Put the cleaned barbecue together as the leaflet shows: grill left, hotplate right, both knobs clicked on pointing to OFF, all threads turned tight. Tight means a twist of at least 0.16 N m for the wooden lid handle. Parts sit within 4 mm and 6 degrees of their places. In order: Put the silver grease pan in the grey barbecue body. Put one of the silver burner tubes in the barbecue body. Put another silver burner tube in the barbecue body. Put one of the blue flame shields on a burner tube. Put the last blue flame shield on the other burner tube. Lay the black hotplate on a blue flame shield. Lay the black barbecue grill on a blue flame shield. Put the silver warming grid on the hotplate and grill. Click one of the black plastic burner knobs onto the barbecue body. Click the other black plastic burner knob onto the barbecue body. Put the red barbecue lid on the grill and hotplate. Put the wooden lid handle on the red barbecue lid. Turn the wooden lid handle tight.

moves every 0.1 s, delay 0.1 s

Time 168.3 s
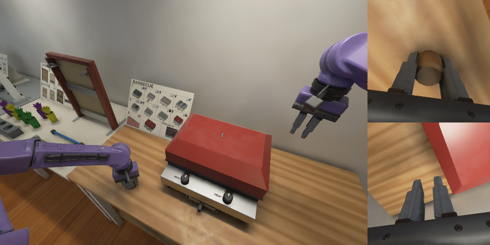C541 R585582331500600500424500565018e616547256 L440670336500600499406500466037e386566294

L500482500
L501464500500498500500e490493486
L506445501500496500500e488489482
L511436502500495501500
L518433503500494501500
L525434505500494501500
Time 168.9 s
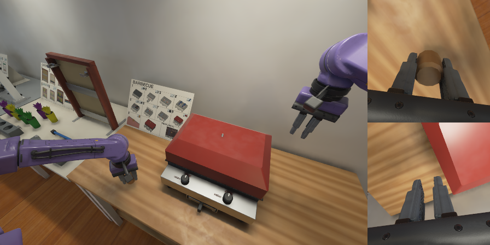C541 R585582331500600500424500565018e616547256 L442655336500600500407500463037e383564288

L533437507499494500500
L540441509499494500500e527464514
L546446511499493500500e535464518
L552452512500493500500e541465519
L556457513500493500500e547467520
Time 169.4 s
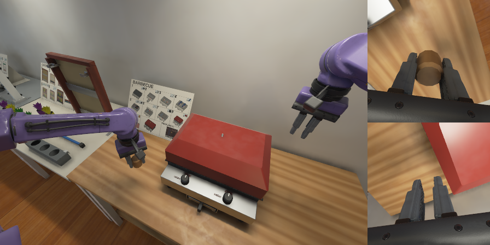C541 R585583331500600500424500565018e616547256 L455629339500600500411500454037e391549292

L559461513500494500500e550471519
L561465513500494499500e553475518
L563467514501494499500e555479516
L563468514501493499500e557483514
L563468514501493499500e558487511
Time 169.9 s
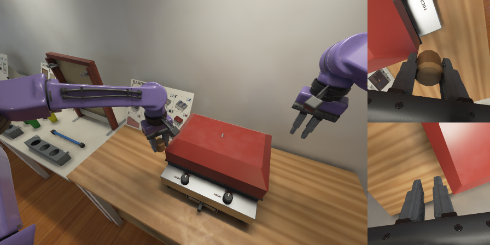C541 R585582331500600500424500565018e616547256 L480612345499600499416499446037e413537300

L563468514501493499500e559491509
L563468515501494499500e561495507
L563469515501494499500e563499505
L564472515501494499500e566506504
L565478516501493500500e570515503
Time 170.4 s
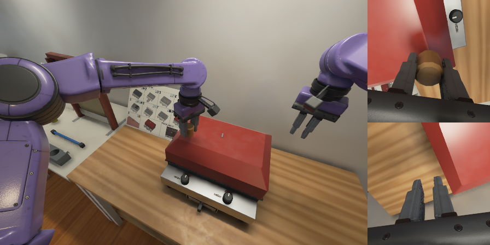C541 R585582331500600500424500565018e616547256 L507599351500600500422499438037e439533304

L566486516501493500500
L562505515501494500500
L554523513501494499500
L536536509501495499500
L519538506501496499500
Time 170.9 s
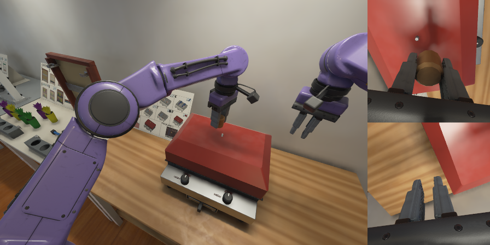C541 R585582331500600500424500565018e616547256 L531594356499600499427499431037e469544304

L506528504
hold
hold
hold
hold
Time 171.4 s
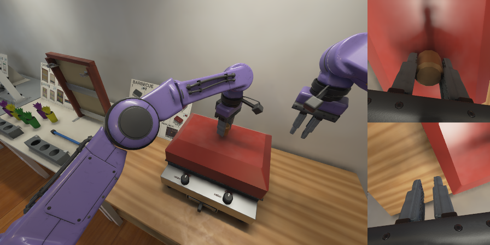C541 R585582331500600500424500565018e616547256 L539606358500600500430500428037e474550305

hold
L494500498
L489500495
L486500493
L485500492499499501500
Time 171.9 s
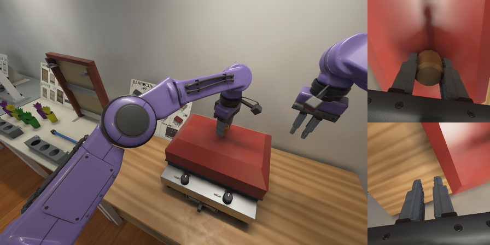C541 R585583331500600500424500565018e616547256 L537606358500600500430500428037e472548305

L489503494
L494506496e492500503
L499508499
L500509500
L500509500
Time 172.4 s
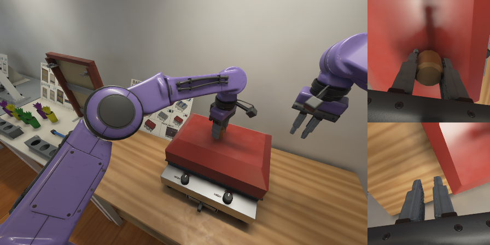C541 R585582331500600500424500565018e616547256 L534608356499600499431499428037e467545306

L500508500
L500505500
hold
hold
hold
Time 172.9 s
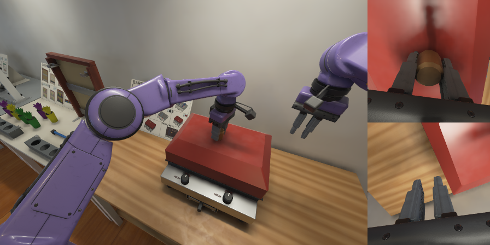C541 R585582331500600500424500565018e616547256 L534610356500600500431500428037e467546307

L500503500500523500500
L500503500500545500500
L500503499499562500500e493512509
L500503499499567501500
L500503498499568501500
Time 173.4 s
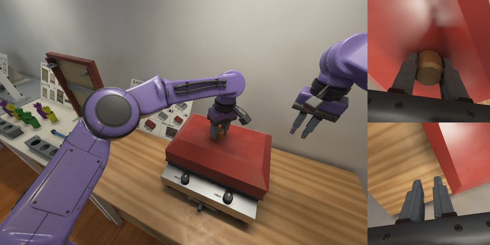C541 R585582331500600500424500565018e616547256 L534610356500600500405500469037e465547308

L500503499498568501500e495517509
L500503498498568501500
L500503499498568500500
L500503500499568500500e497517508
L500500501500567499500
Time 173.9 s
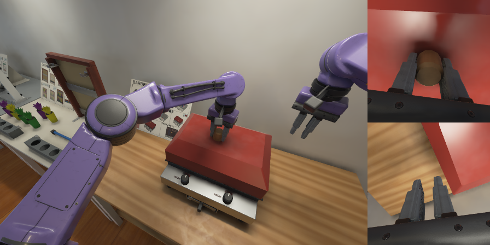C541 R585583331500600500424500565018e616547256 L534611356500600499422500563037e463553311

L500500500500567500500
L500499499500568500500e498515505
L500499500500568500500
L500500500500567500500
L500500500500567500500e498515504
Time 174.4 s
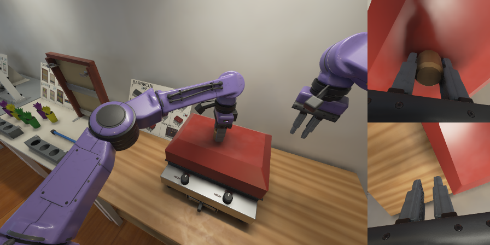C541 R585582331500600500424500565018e616547256 L534611356499600499511501599037e461559314

L500500500499567500500
L501500498499568499500
L502500495498569499500e502517504
L503500491498569500500e501517502
L503500487498570500500e503518503
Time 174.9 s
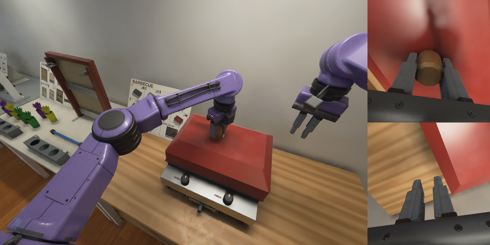C541 R585583331500600499424500565018e616547254 L532611357499600501588500548037e461565313

L505499484497571500500e504516501
L507499482498572500500e506517501
L506499479497573501500e506518500
L503499475495574502500e507517499
L500499471496575502500e506518499
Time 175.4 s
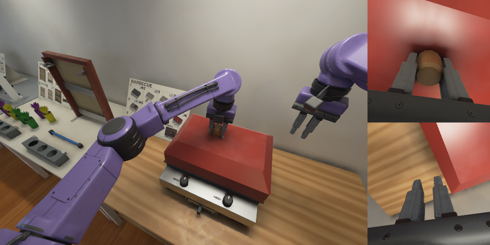C542 R585584330500600499424501565018e615547251 L532611358500600503594501465037e460571311

R497495486 L497494487501500499500
hold
hold
hold
hold
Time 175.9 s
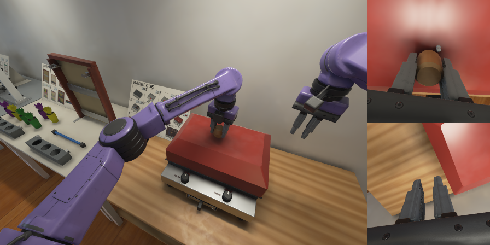C541 R585582332500600500424500565018e616547257 L534608358501600502585500447037e462572317

R498499500 L503496501500500501500
R499497495 L508494499500500502500
L514493501
L515497504499496501500
L510500504500478500500
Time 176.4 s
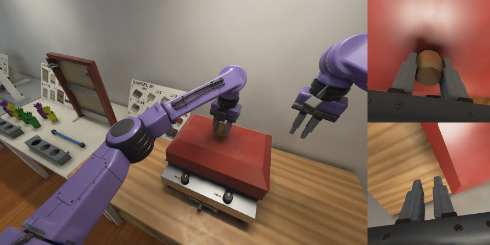C541 R585583332500600500424500565018e616547256 L537607359500600500585500447037e467571314

L504499502500457500500e507494496
L500498500501442500500e500494498
L500499499500436500500
L500500500500435500500
L501500501500434500500
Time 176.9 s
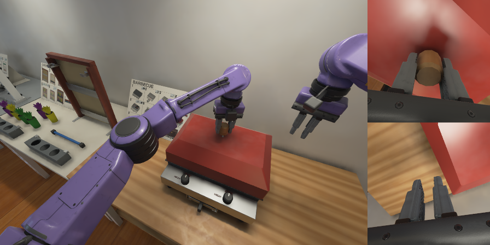C541 R585583331500600500424500565018e616547256 L539607359500600500599500512037e471568312

R500500500 L500500500500434500500e497493499
L499499499500434500500
L499499499500434500500
L499499500500434500500e499492499
L500500500500434500500
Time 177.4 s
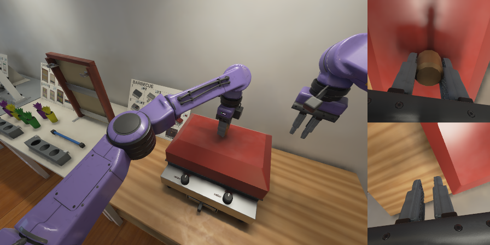C541 R585583331500600500424500565018e616547256 L539607359500600500546500589037e471564311

L500500500500435500500
L500500500500434500500e500492497
L499500500500434500500
L499499500500434500500
L500500500500434500500e501492497
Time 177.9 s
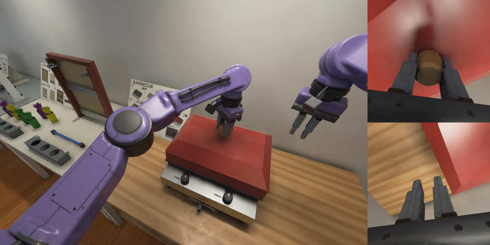C541 R585583331500600500424500565018e616547256 L538607359500600500453500588037e471560310

L500499500500434500500
L500500500500434500500
L500499500500434500500e502493496
L500500500500434500500
L500499500500434500500
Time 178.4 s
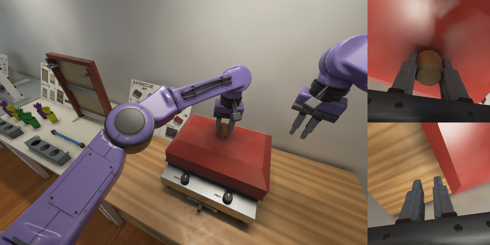C541 R585583331500600500424500565018e616547256 L539608359500600500401500511037e472557309

L500500500500438500500
L500499500501456500500
L500500500501476500500
hold
L499500500
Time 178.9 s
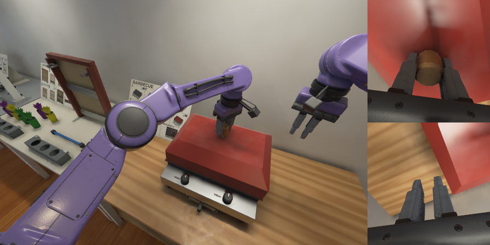C541 R585583331500600500424500565018e616547256 L539607359500600500416500446037e473554307

hold
hold
hold
L501500497e497502502
L501501495
L501504496
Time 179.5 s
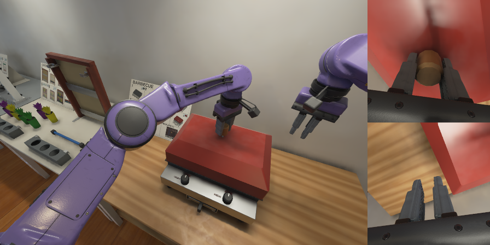C541 R585583331500600500424500565018e616547256 L538607359500600500416500445037e472554307

L500507498
L500509499
L500510500
L500507500
hold
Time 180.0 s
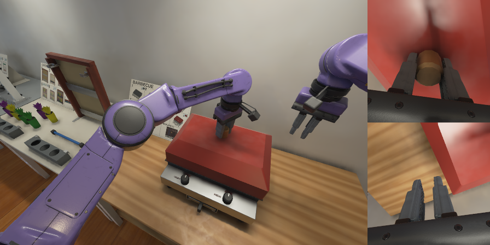C541 R585583331500600500424500565018e616547256 L539610358500600500416500446037e471554308

hold
hold
L500502500499523500500
L500502500499546500500
L500502500499565500500e495511505
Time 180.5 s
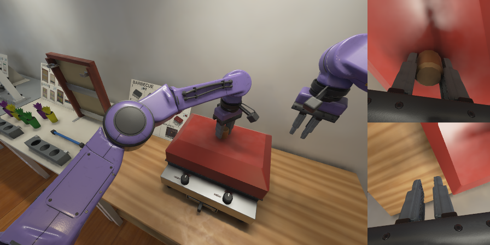C541 R585583331500600500424500565018e616547256 L539611358500600500410500456037e471555308

L499502500499570500500
L499502500499572500500
L499502499500572500500e497511506
L499502499500572500500
L499502500500572501500
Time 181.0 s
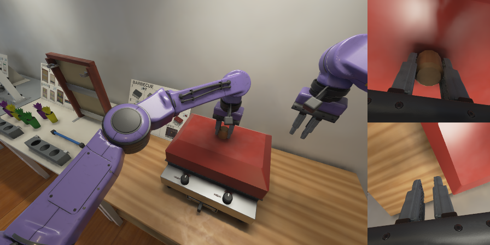C541 R585583331500600500424500565018e616547256 L539611358501600500415500553037e469558310

L499502500500572501500e499513504
L499502500500572501500
L499502500500572501500
L498502500500572501500e500512503
L498502500500571501500
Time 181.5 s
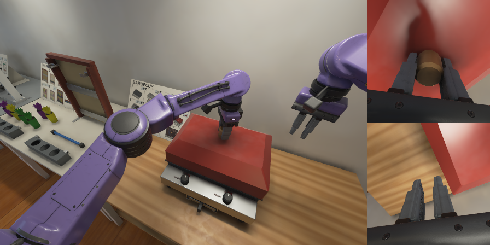C541 R585583331500600500424500565018e616547256 L539611358501600500493500600037e469563312

L498502501500571501500
L499501501500572501500e502513501
L499501501501572501500
L499501501501572500500
L499501501500572500500e500511500
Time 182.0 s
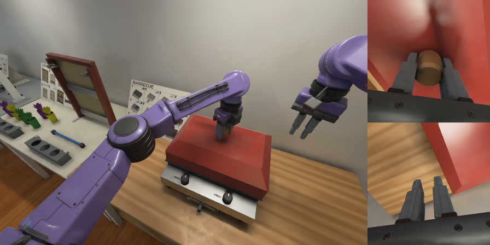C541 R585583331500600500424500565018e616548256 L539611358500600500588500547037e469568313

L499501501500571500500
L499501501501571500500
L500501501501571500500e501512500
L500501501500572500500
L500501501500571500500
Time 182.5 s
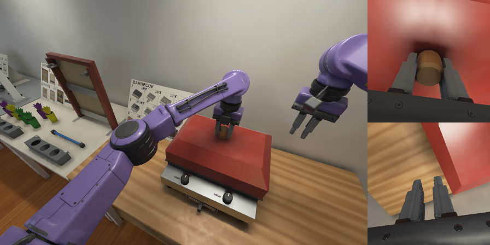C541 R585583331500600500424500565018e616547256 L539611358500600500585500447037e470571313

L500501500500567500500e502512499
L500501500500548500500
L500501500500526500500
hold
hold
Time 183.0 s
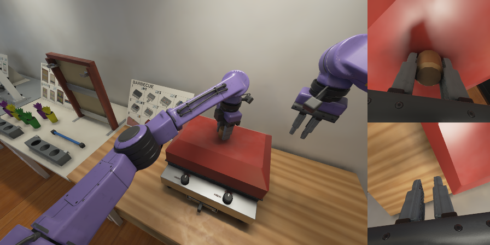C541 R585583331500600500424500565018e616547256 L539611358500600500529500404037e471576313

hold
hold
L501501500500500500513
hold
hold
L500500500
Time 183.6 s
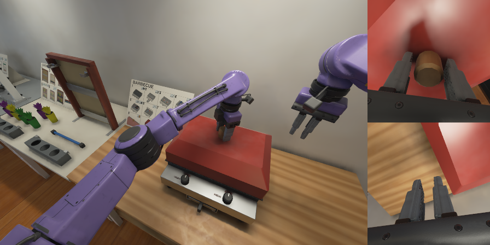C541 R585583331500600500424500565018e616547256 L539611358500600500527500404050e471576313

L500499499500487500500
L499499499500465500500
L500500500500445500500
L499500500501435500500e497492502
L500500501501432500500
